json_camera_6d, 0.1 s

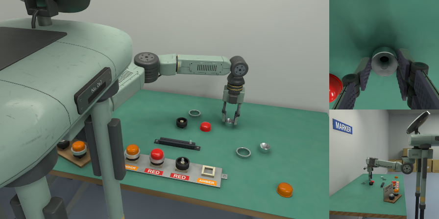R 288 39 1235, -1 85 52, 97 14 -20, 36. Base. Camera 716, 1 -85 -52
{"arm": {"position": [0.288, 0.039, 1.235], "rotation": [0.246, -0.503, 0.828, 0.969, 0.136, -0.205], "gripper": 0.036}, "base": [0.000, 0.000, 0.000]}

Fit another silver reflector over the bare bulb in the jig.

{"arm": {"position": [0.288, 0.036, 1.234], "rotation": [0.245, -0.504, 0.828, 0.969, 0.136, -0.204], "gripper": 0.028}, "base": [0.000, 0.000, 0.000]}
